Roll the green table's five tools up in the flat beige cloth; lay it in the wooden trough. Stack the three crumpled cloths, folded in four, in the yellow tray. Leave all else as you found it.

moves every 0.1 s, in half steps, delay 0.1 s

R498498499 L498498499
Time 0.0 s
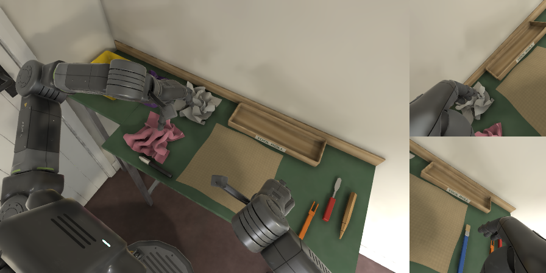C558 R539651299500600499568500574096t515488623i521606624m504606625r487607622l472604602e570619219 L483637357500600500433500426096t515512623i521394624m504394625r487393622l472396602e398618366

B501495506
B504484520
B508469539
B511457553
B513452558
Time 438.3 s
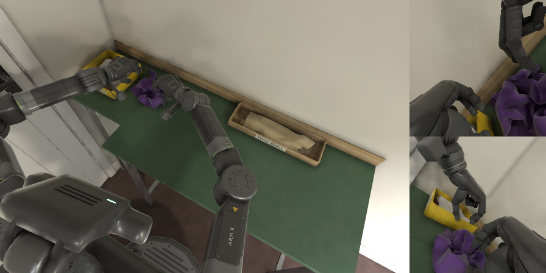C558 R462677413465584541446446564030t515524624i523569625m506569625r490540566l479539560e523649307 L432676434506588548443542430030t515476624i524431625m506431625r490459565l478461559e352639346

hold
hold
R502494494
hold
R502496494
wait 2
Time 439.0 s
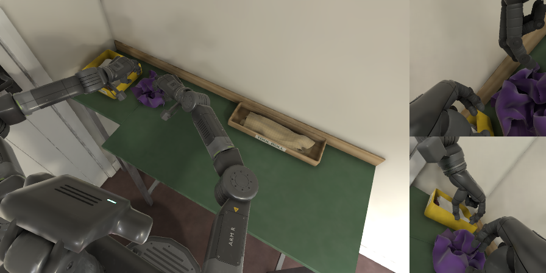C558 R462677413465584541446446564030t515524624i523569625m506569625r490540566l479539560e524649307 L432676434506588548443542430030t515476624i524431625m506431625r490459565l478461559e352638346

hold
R501500498 L501502498
R498502499 L501506498
R494508501 L501512498
R493510502 L501516498
R493512502 L501520498
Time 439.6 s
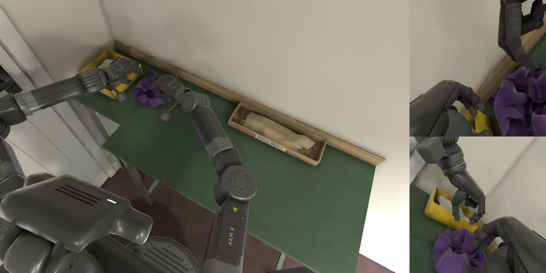C558 R461678414465584541446446564030t515524624i523569625m506569625r490540566l479539560e521650307 L432678434506588547443542430030t515476624i524431625m506431625r490459565l478461559e352639347

R496512502 L503518500
R496512502 L504518498
R497512500 L504518498
R498514499 L501518498
R501516498 L500518500
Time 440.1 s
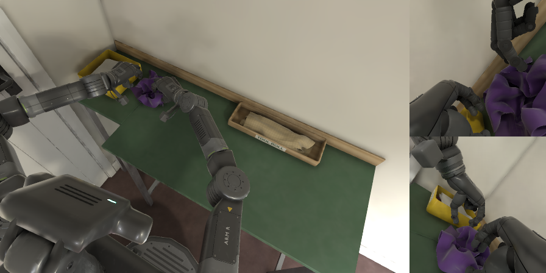C558 R460682415465584541445446564030t515524624i523569625m506569625r490540566l479539560e518652308 L432683434506588548443542430030t515476624i524431625m506431625r490459565l478461559e353641347

R505516496e492506501 L500514500
R509514494e497502500 L501512498
R512512494e500504500 L501510498
R512512494e498508499 L501508498
R511508496 L500506497
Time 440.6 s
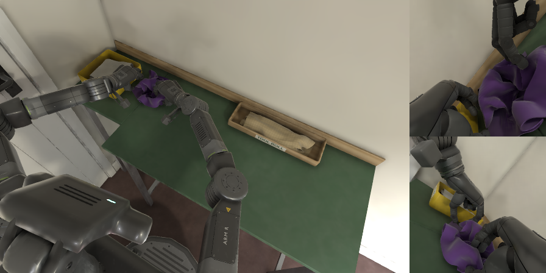C558 R461686415465584541446446564030t515524624i523569625m506569625r490540566l479539560e518654307 L432688435506588548443542430030t515476624i524431625m506431625r490459565l478461559e354642348

R506504495 L500504497
hold
L500504500
Lt501502501
hold
Lt502503501
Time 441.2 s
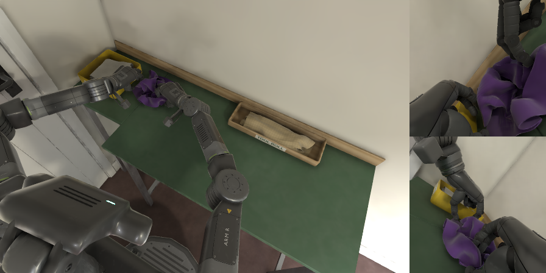C558 R463688415465584541446446564029t515525624i523569625m506569625r490540566l479539560e518655307 L432688435506588548443542430029t514474624i524431625m506431625r490459565l478461559e354642348

Rt500499501
R501498498
hold
Lt502504501
R501500498t499499500
hold
Lt502505500
Rt499498500
R500496497
R500490497t499497500 Lt503505501
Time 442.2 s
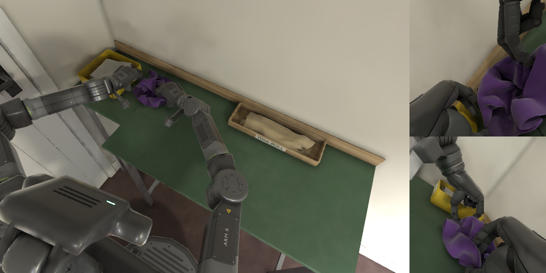C558 R463688415465584541446446564028t515526624i523569625m506569625r490540566l479539560e518655307 L432688435506588548443542430029t515475624i524431625m506431625r490459565l478461559e354642348

R501482496
R501474496t500499500
R498472493t500501500
R495472494
R488478493 Lt503505502
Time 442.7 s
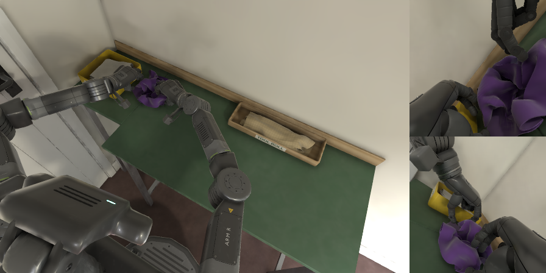C558 R463684414465584541446446564031t515523624i523569625m506569625r490540566l479539560e521652307 L432688435506588548443542430030t515475624i524431625m506431625r490459565l478461559e354642348

R484480495
R476484495
R476488495 Lt503506501
R475494493
R476500495
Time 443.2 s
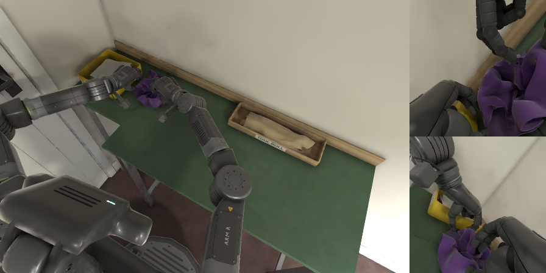C558 R458680414465584541446446564030t515524624i523569625m506569625r490540566l479539560e519650308 L432688435506588548443542430029t515475625i524431625m506431625r490459565l478461559e354642348

R476504495
R479510494
R484514495
R489520494
R495520496 Lt503507500
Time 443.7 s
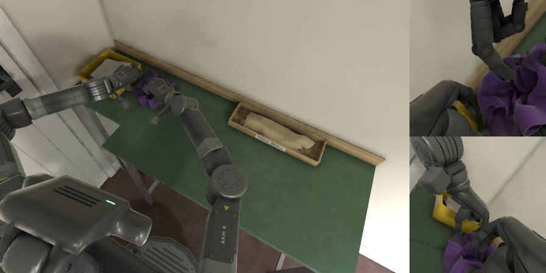C558 R452683413465584541445446564030t515524624i523569625m506569625r490540566l479539560e516651308 L432688435506588548443542430030t515475625i524431625m506431625r490459565l478461559e354642348

R500522497
R501518498
R502514497
hold
Lt501500501i500502500m500501500
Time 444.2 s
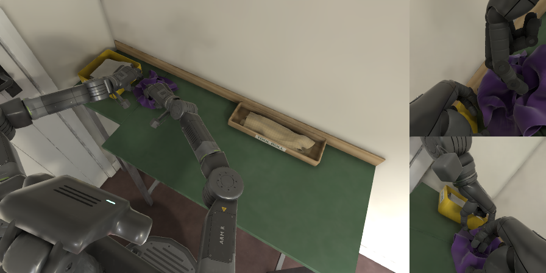C558 R452688413465584541446446564029t515525624i523569625m506569625r490540566l479539560e515654308 L432688435506588548443542430030t515476624i524431625m506431625r490459565l478461559e354642348

R500500497 Lt501495499i500504499m500503499r500500498l501500498
L501504496500500500500t501492499i499505499m500505499r500500497
Rt500498500 Ll501499497
Lt500499500i500501500m500502500r500500497
Rt501497501 Lr500500497l500500498
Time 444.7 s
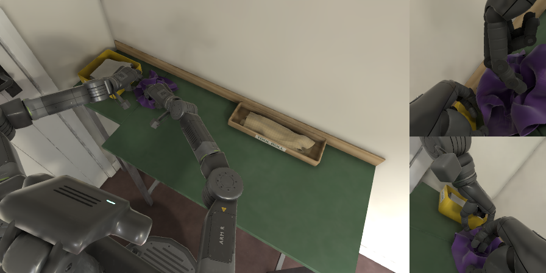C558 R452688413465584541446446564028t515526624i523569625m506569625r490540566l479539560e515655308 L432689435506588548443542430018t516468623i523435624m506435624r490459563l479461557e354643348

Rt501496501 Ll500500498
R504498491 L500498493500502500500t500502501r500499499
R508500483500498500500 L505500486500504500500t500503501r500499500
R514500475t500495501e538494494 L509500479501506498500r500500502l500500501
R520502467500496500500e547492491 L512500474501508498500l500500502e494494495
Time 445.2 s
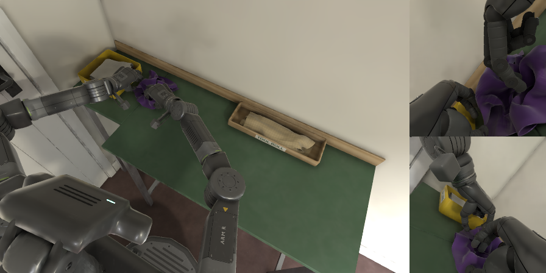C558 R453688412464584541445446564028t515526624i523569625m506569625r490540566l479539560e517654308 L433689434507588548442542431019t515469623i523435625m506435624r490459560l479460555e353643347

R522502464500496500500e550492488 L512500471501512498500r500501502
R524502465t500494501 L512500471500516497500t501504501i500500501r500500502l501500502
R523502467498496499500t500493501 L511500473498518496500
R524502468 L508500473498520496500m500500501
R526502469498496499500t500492501 L509500474500520497500r500500501l500500501
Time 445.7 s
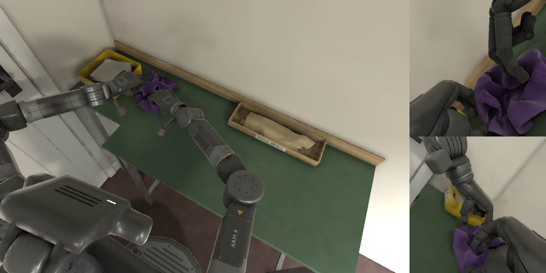C558 R458688404464584540443446562028t515526624i523569625m506569625r490540566l479539560e531651304 L436689427515587546434544438019t514469623i523435626m506435624r490459564l479460558e350641345

R526502469498496499500 L509500474500520497500t501503501
R526502469498496499500t499492501 L509500474498520496500i500501500m500501500
R522502471498496499500t499491501 L508500476498518496500
R518502476 L506500482500514497500
R513502483500498500500 L504500488498510499500t502502501
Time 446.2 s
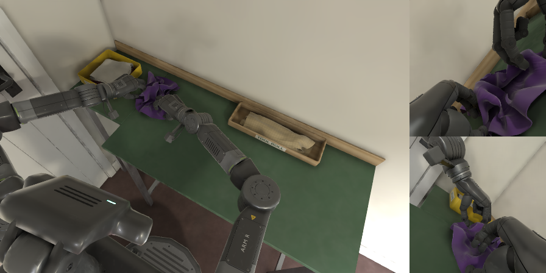C558 R464688398463585538441447561028t515526624i523569625m506569625r490540566l479539560e540650300 L438689422524587543426545450018t513469623i523436626m506436625r490459564l479460558e348639343

R509504489
Rt499492501 L501500496500502500500
Li500501500m500501500
Rt500491501
hold
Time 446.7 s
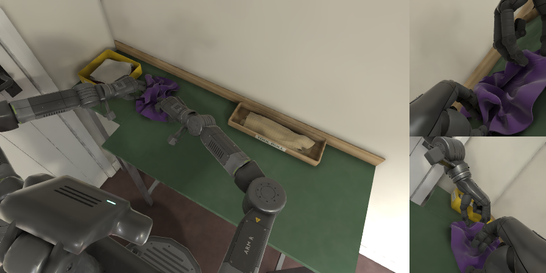C558 R465688396463585538441447560029t515525624i523569625m506569625r490540566l479539560e541651300 L439689420526587542425546452016t514468624i523437626m506437625r490459564l479460558e348638343

Rt500491501 Lt501502501
hold
Li500501500m500501500e500514500
Rt500490501 Le496526495
hold
Lt502501501i500501500m500501500r500500501e498524496
Rt499493501i500501500 Le498528496
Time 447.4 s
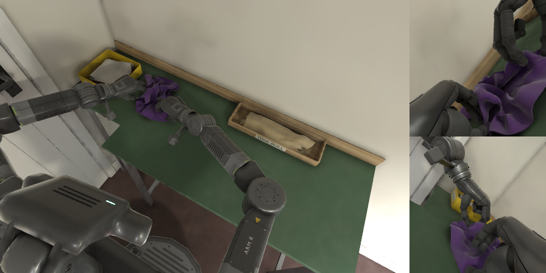C558 R465688396463585538441447560030t515524624i523569625m506569625r490540566l479539560e541651299 L439689420526587541425545452015t514468624i523438626m506438625r490459564l479460558e348642342

Rt500502500i500499500m500498500 Lt501501500
Rt501508499i500497500m500496499r500500497l500500497 Lt501501500i500501500m500501500e500522497
Rt501509498i500496499l501500497 Le500528497
Rt501505499m500497499r500500497 Lm500501500e499532494
Rt500501500i500498500r500500497l501501498 Le501526496
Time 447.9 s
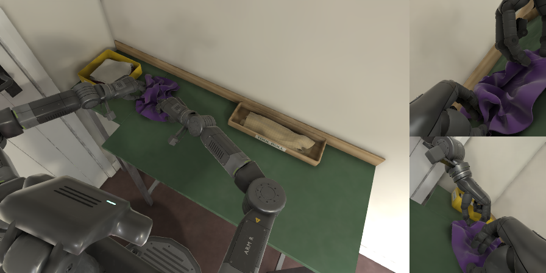C558 R465689396463585538441447561019t516532623i523566625m506566624r490540563l479539557e541651300 L439689420526587541425545452012t514466624i523439626m506439625r490459565l479460558e347649341

Rt499498501i500500501m500500501l500500498 L502498497e504526498
Rt499497501r500501498l500501498 Le502532494
R501496498 Le504534495
Rm500499500r500501500l500500501 Le505534494
Rr500500502 Le506538495
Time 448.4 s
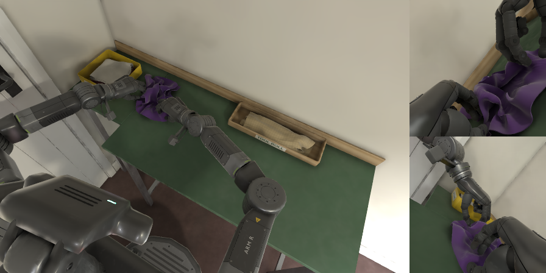C558 R465689396463585538441447560020t515530624i523566625m506566625r490541560l479540555e541651300 L439689420526587541425545452012t514466624i523439626m506440625r490459565l479460558e348656340

Rl500499502 Le509544492
Rr500500502 Le512548491
Rr500500502l500500502 Le513546493
R503498492 L501498496500504500500
R509498489500498500500t500499500 L499498492498508499500
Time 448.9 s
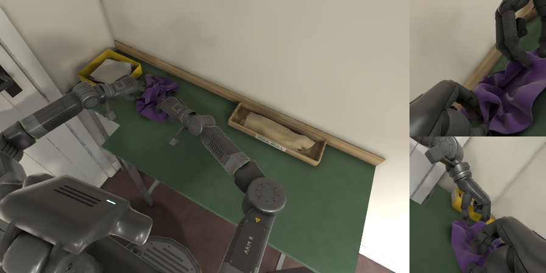C558 R465689396463585538441447560020t515530624i523566625m506565625r490541563l478539557e541651300 L439689420526587541425546452012t514466624i523439626m506440625r490459565l479460558e350665338

R515498484t500498501 L499498489498514499500
R519498479498498499500r500500501 L497498485498518499500
R521498479t500493501i500504500m500505500r500500502l500500501 L498498483497518498500
R521498479498498499500t500492500 L498498483497518498500
R520498477t500492500e520498487 L497498485497520498500
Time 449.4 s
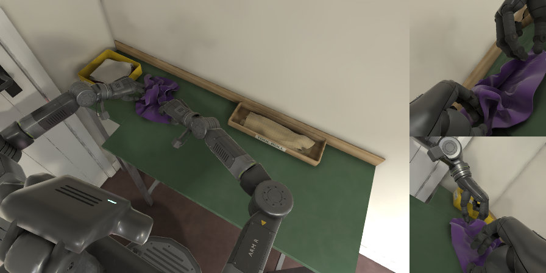C558 R469688392463585537439448560023t515529624i523567625m506567625r490540565l478540558e547651296 L438689417533587536420546461012t514466623i523439626m506440625r490459565l479460558e348664337

R520500477500496500500t500492500e520498487 L498498483497520498500
R520500477t501493501l501499501e518500486 L498498483497520498500
R518502476498498499500e518504486 L499498482497520498500
R517500478498498499500t500494501e515504487 L499498482497520498500
R513502477t500494501e514504488 L499498482497518498500
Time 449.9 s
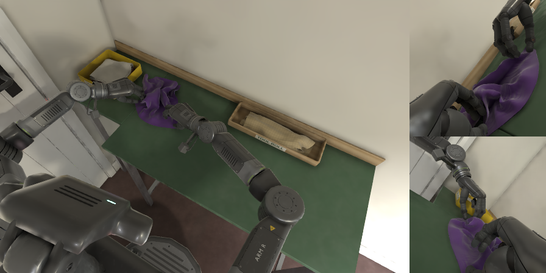C558 R474688388463585536438448559030t515525624i523570625m506570625r490540566l479539560e551650293 L438689414540588528416547473012t514466624i523439626m506440625r490459565l479460558e349665337

R511502479500498500500t500493502e514502488 L497498480496518499500
R508502476500498500500 L497498478496520499500
R507502478500496500500 L497498478497520500500
R505502476 L497498478497520500500
R505504476 L497498478496520499500
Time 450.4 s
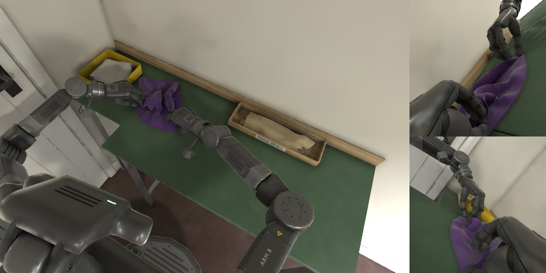C558 R476688382462586535437448557030t515525625i523570625m506570625r490540566l479539560e556650289 L437689408545588517413547488012t514466624i523439626m506440625r490459565l479460558e350668337

R507504475500498500500t500493501 L497498478496520499500
R504504475498496499500 L497498475494518501500
R502504474 L495498474494518501500
R499504472 L493498472494520501500
R496504469500496500500 L492498471496520499500
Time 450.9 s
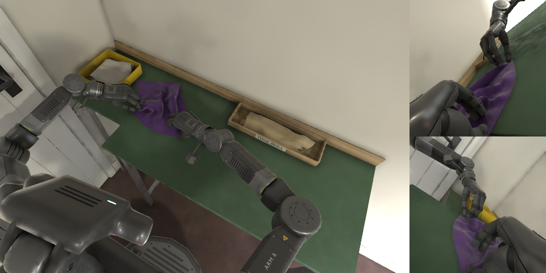C558 R477688378462586534435449557029t514525625i523570625m506570625r490540566l479539560e559649287 L436689403547588507412547499012t514466624i523439626m506440625r490459565l479460558e352669338

R494504468497496500500 L492498471497518500500t501504501i500497500m500497500r500500501l500500501
R493504467497496500500 L492498471496518502500t501511501i500492500m500491500
R493504470498498499500t502492501 L492498471494518501500t501513501
R493504472e506482495 L492498474494518501500t501513501
R494504478498498499500e504486498 L494500478496514502500t501512501
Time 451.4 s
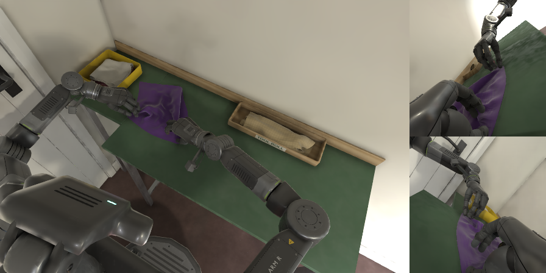C558 R476688370462586533434449555030t514525625i523570625m506570625r490540566l479539560e562644284 L434689395547588495413547514025t514471624i523432626m506432625r490459566l479460559e353669339

R497504485e501494498 L497502485497508500500t502511501
Rt503492500
R499504494 L501504496500502500500
Lt502509501
Rt502493501 L501504498499500502500
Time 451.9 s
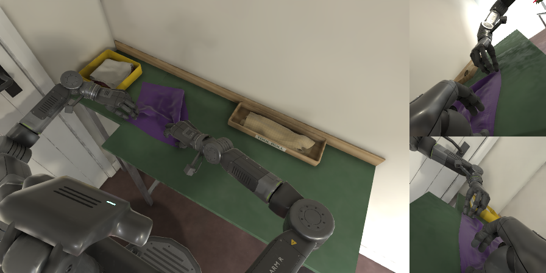C558 R476688368462587532433450555030t515524624i523570625m506570625r490540566l479539560e563643283 L433688392547588491414547518029t514475623i523431626m506431625r490459566l479460559e353669339

Lt502510502
Rt501493502
R500500497498498499500 L501504496500502503500t502510502
R500496497496498495500 L502504497502504507500
R500492497492498491500 L505504496503508512500
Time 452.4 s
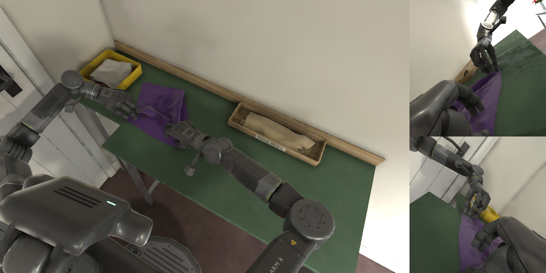C558 R476688368462587532433450555030t516524624i523570625m506570625r490540566l479539560e563643283 L433688392546588491413547518030t515475624i523431626m506431625r490459566l479460559e353669339

R501486498488498486500 L505504496504510518500
R506486499485496481500t500496500 L506504495506512522500
R508492499484494478500t499502499e480458520 L505504496506512522500t502509502
R508500499484492478500t499505499e477466520 L505504496506512522500
R508502499484492478500t499506499 L504506495507510520500
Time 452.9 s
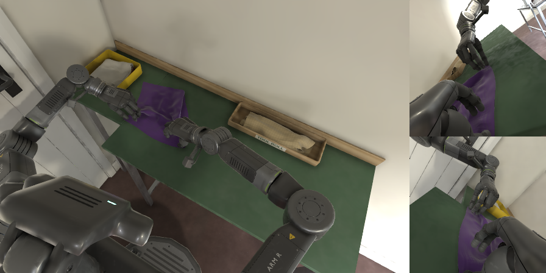C558 R477686367473594521425466557036t516518625i523570625m506570625r490540566l479539560e559634287 L434688392531594491410533528031t516477625i523431626m506431625r490459566l479460559e357667344

R508502499484494478500 L505506494509510522500
R506506499486494479500 L505508494509510522500t500507500
R503512500486496482500 L505508494509512522500t500506500
R497514500486496482500 L506506495509512522500
R493512500489500484500 L509506494508510519500t499504500
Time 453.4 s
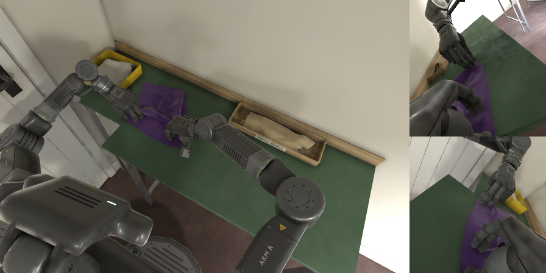C558 R479689367491599506418490556031t515524624i523570625m506570625r490540566l479539560e551628293 L434690391511599496409512540033t516479625i523431626m506431625r490459566l479460559e363665349

R487508500494502491500 L512504491506506512500t499503500
R486502499498504496500 L513502490502504507500t498501500
R488502499500504497500 L512502491502502504500t499499500
R492502497t500501500 L509502494502502501500t499496500
Lt500495500
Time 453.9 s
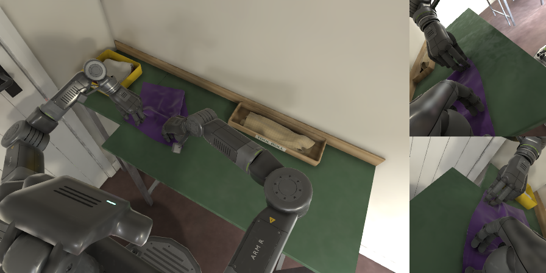C558 R476690367499600501418498558031t515523624i523570625m506570625r490540566l479539560e547625296 L436690390502600499410502544037t515483625i523431626m506431625r490459566l479460559e366664351

L504500498t500494500
Lt500494500
Rt501502500 Lt500495499
Lt500495499
Rt502502500
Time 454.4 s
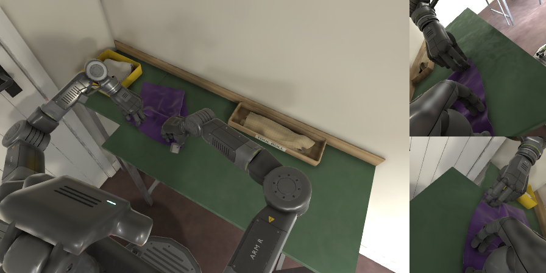C558 R476690367499600501418498558031t514524624i523570625m506570625r490540566l479539560e547624296 L436690390502600499411502545030t514476625i523431626m506431625r490459566l479460559e366664351

Lt501498500
Lt501499500
Rt501503500i500498500m500498500 Lt501497500i500503500m500502500
R498500499t500505500i500495500m500496500 Lt500495500i500506500m500505500
hold
R497500500t500504500i500495500m500496500 Lt500496500i500506500m500505500
R496500499t500504500i500495500m500496500 Lt500496500i500506500m500505500
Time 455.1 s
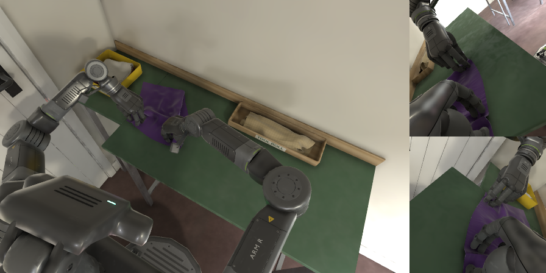C558 R476690367499600501418498558022t515528624i524565625m506566625r490540566l479539560e546625296 L437690390502600499411502545020t515470624i523436626m506435625r490459566l479460559e366665351

R494500501t500504500i500495500m500496500 Lt500496500i500506500m500505500
R494500501t500504500i500495500m500496500 Lt500496500i500507500m500505500
R496502502t500505500i500495500m500496500 Lt500496500i500507499m500505500
R496502499t500505500i500495500m500496500 Lt500496500i500507499m500505500
R496502499t500505500i500494500m500496500 Lt500495500i500508499m500505500
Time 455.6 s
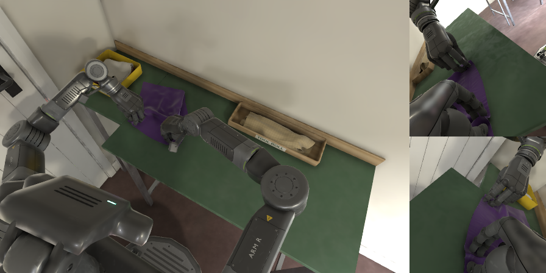C558 R475690368499600501418498558011t515533625i524559626m506560625r490540566l479539560e545625297 L437690390502600499411503545007t515465624i524444626m506442625r490459566l479460559e366665351

R496502499t500505500i500494500m500495500 Lt500495500m500505500
R497502500t500505500i500493499m500495500 Lt500494499i499508498m500506499
R497502500t500505500i500493499m500495500 Lt500493499m500507499
Rt501507499i500493498m500494499 Lt500494498i499504499m500504498
R498502499t501507499m500494499 Lt501487496i498506498m499507497r500500498l500500499
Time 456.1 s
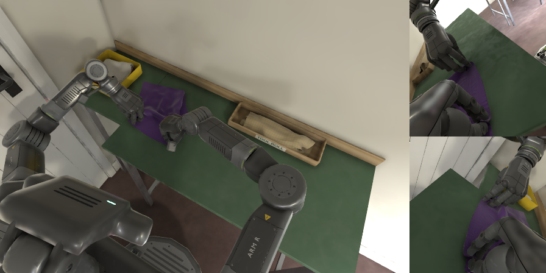C558 R474690369498600502418498558002t514537625i525552626m506555626r490540566l479539560e544625298 L437690390503600499411503545001t515464626i525450626m506445627r490459566l479460559e366665351

Rt501503499i499497499m500493499 Lt502480493i496510496m499510494r500500497l500500497
Rm500493499 Lt502478492i496510496m499511494l501500497
Rt501507498i498498499m500497498 Lr500500497
Rt502515496i498495498m499495496r500500499l500501499 Lr500500497l501499498
Rt503521493i497492497m499492495r500500497l500500497 Ll500500498
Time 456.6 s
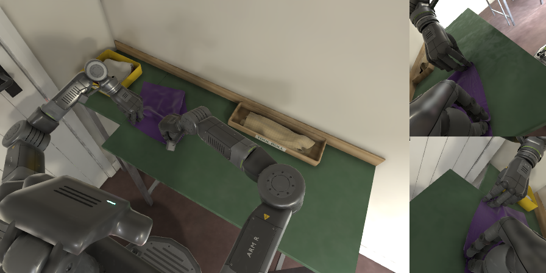C558 R473690369498600502418498558000t514536626i524551626m507552627r490540566l479539560e544625298 L437690390502600499411503545000t515462625i524450626m506446626r490459562l479460556e366665351

Rt503523492i497490497m499490495l501500497 Lr500500497l500500498
Rr500500497l501500497 Ll500500498
Rm499490495r500500497l501501497 Lr499500497l500499498
Ll500499498
Rm499489495r500500497l500500498 Lr500499498l500499498
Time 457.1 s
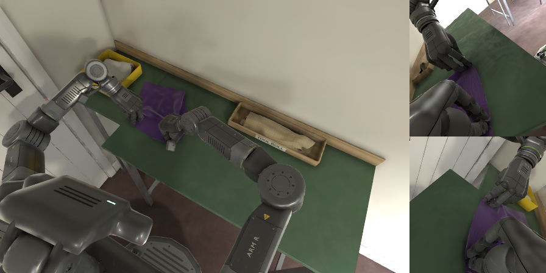C558 R473690369498600502418498558000t514539625i524549625m506553626r491540562l479540555e544625298 L437690390502600499411503545000t515462625i524450626m506446626r490460559l479460553e366665351

Rr499500497l500500498
Rl500500498 Lr500499499l500499499
Rt503523492i497491497r500501497l500501498 Lr499499499
Rr500501498
Rl500501499 Lr500499499
Rr500501499l500501499 Lr500499499
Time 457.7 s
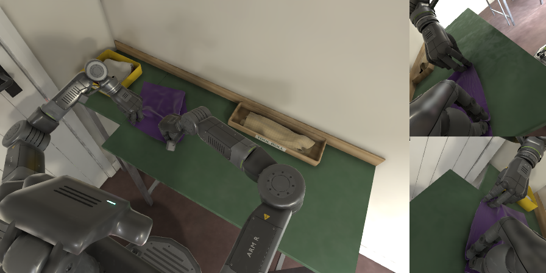C558 R473690369498600502418498558000t513539625i525548625m506553626r490541557l479541552e544625298 L437690390502600499411503545000t515462625i524450626m506446626r490458556l478458551e366665351

hold
Rr500501499l500501499
R504498495500502500500r499501499 L500496497
R504490495502504501500e502488497 L501488496498498499500
R503478492502504504500e506480492 L502476497500496497500e494490501
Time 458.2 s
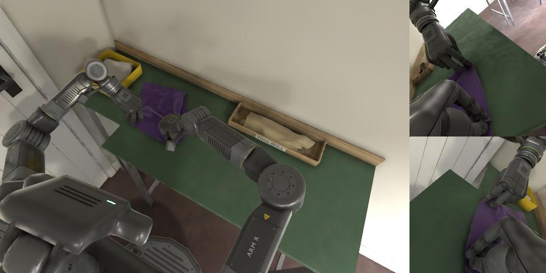C558 R473690369498600502419497558000t513539625i525548625m506553626r490542556l478542551e544625298 L437690390502600499411503545000t515462625i524450626m506446626r490457556l478458551e366665351

R504464491504504505500r500501500 L504464495499494494500
R504454488504506505500m499487494 L503454492498492493500
R507454485504508505500 L504454488498492493500
R508456486505508506500 L503456490498494493500
R509460489505506506500 L503458490498496493500
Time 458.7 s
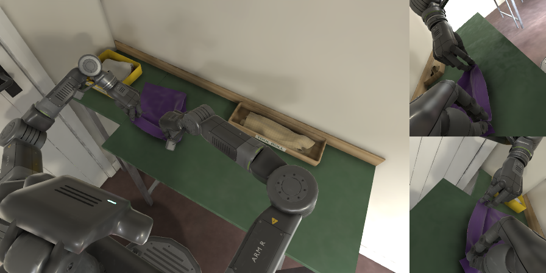C558 R474680367493600505423491563000t513541625i523544624m507554627r490543556l478542551e548617293 L438680388508600497408509539000t515462625i524450626m506446626r490457556l478458551e364662351

R506468489504504505500 L503466490496496495500
R504474491503504502500 L503474492498496496500
R503484492 L502484494
hold
hold
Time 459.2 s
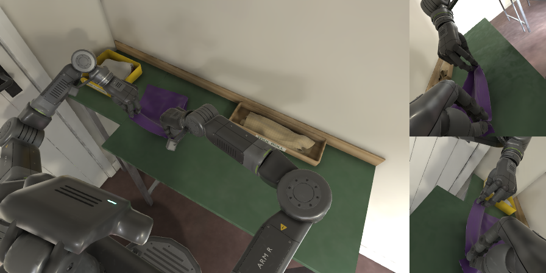C558 R475675365491599508424488564000t513541625i523545624m507554627r490543556l478542551e551614290 L438675387511599496408512537000t515462625i524450626m506446626r490457556l478458551e363661351

hold
hold
hold
L501498498
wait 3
R502486491503502502500 L500488493500498497500
R505474484504504505500e509480484 L503474487498496496500
R510458477505506506500 L506458479498494493500
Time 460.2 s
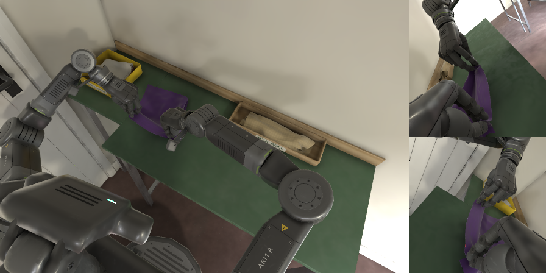C558 R475673364490599509425486565000t513541625i523545624m507554627r490543556l478542551e552613289 L439673386513599495407514535000t515462625i524450626m506446626r490457556l478458551e363660350

R512450471505506506500 L507448475497492490500
R513442470508506506500 L505442474497492490500
R511442469508508506500 L506442472497492490500e485482493
R511444469507508508500 L508442473497490490500
R511444469507508508500 L506444472496490489500
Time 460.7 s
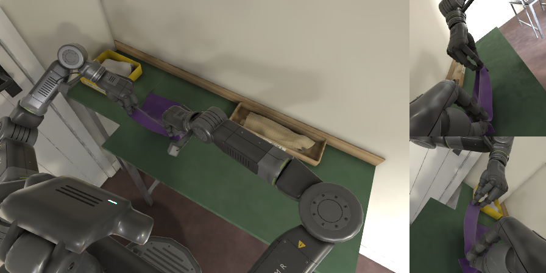C558 R478659358485598516431478568000t513541625i523545624m507554627r490543556l478542551e557604279 L441659380521598494407522528000t515462625i524450626m506446626r490457556l478458551e359657349

R513444470508508509500e514470458 L506446472496492489500
R512442471508508509500e512466454 L508442473496492489500
R511444469507508508500 L506442472497492490500
R510444467508506506500 L505442471499490489500
R510446464508506506500 L504446468499492489500
